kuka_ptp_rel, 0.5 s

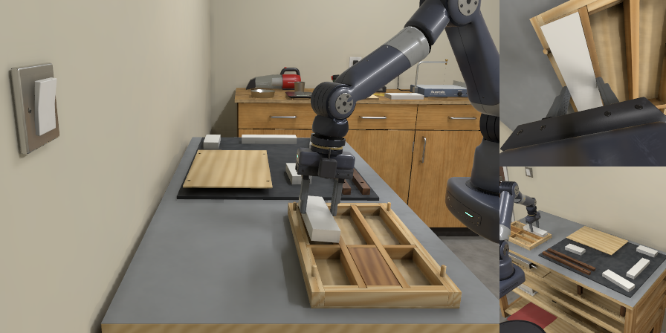R joints -24 47 72 -1 55 114, 561 217 62, 9 3 -100, -100 1 -9, 52. Torso joints 514. Base. Camera 721 1138 409, -2 -96 -27, -100 2 1

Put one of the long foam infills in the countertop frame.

PTP_REL {A1 0.26, A2 3.30, A3 -5.24, A4 0.52, A5 7.00, A6 -0.49}
GRIP(48.7)
